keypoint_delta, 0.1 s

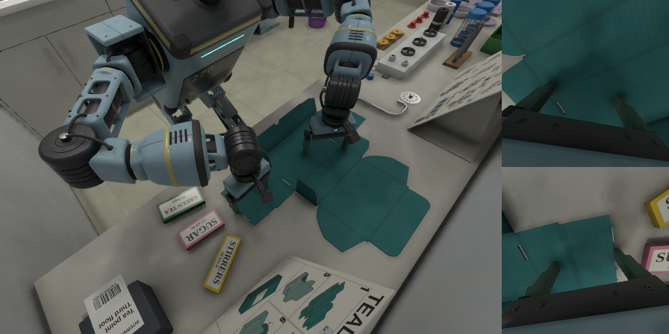R -30 581 322, 3 100 3, -71 4 -70, 100. L 198 580 479, 0 100 -1, -99 0 -11, 110. Base. Camera 595, -4 81 58, 100 5 0

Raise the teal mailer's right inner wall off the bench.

R505496504502498500502500501 L499518500497500504506499503 B500500500
